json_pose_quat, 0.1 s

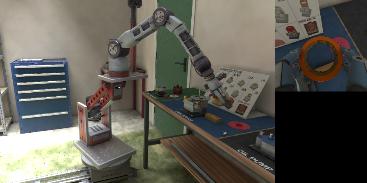R 923 263 127, 34 44 -83, 80 -60 0, 102, tips 19 -59 148, 18 58 148, -18 58 148, -18 -59 148. Base. Camera 1515 -885 473, -75 62 -25, 63 77 1
{"arm": {"position": [0.923, 0.263, 0.127], "rotation": [0.127, -0.857, -0.426, -0.259], "gripper": 0.102, "thumb": [0.019, -0.059, 0.148], "index": [0.018, 0.058, 0.148], "middle": [-0.018, 0.058, 0.148], "ring": [-0.018, -0.059, 0.148]}, "base": [0.000, 0.000, 0.000]}

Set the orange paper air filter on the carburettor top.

{"arm": {"position": [0.890, 0.257, 0.170], "rotation": [0.130, -0.852, -0.437, -0.258], "gripper": 0.087, "thumb": [0.018, -0.049, 0.149], "index": [0.018, 0.040, 0.149], "middle": [-0.018, 0.039, 0.149], "ring": [-0.018, -0.040, 0.150]}}
